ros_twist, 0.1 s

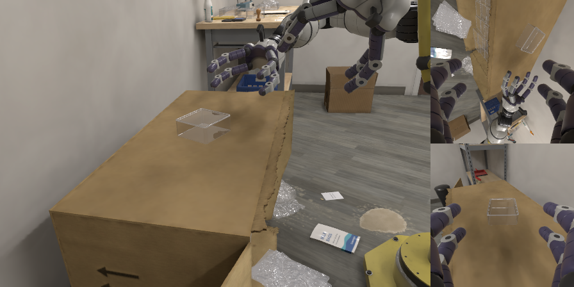R 700 -380 838, 78 57 -26, 59 -81 0, 172, tips 29 -99 235, 29 99 235, -29 98 235, -29 -99 235. L 595 -55 954, 28 -56 -78, 79 -32 52, 169, tips 29 97 235, 29 -97 235, -29 -96 235, -29 97 235. Camera 1073 710 1130, -23 -88 -42, -96 27 -4

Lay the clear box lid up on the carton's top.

finished: true
